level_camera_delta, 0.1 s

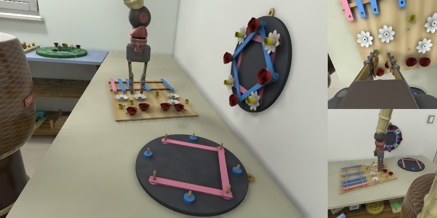R -86 298 815, 0 100 -1, 99 0 14, 27. Base. Camera 1161, 4 42 90, 100 -10 0

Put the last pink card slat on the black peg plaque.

R467500546501496500500 B500500500
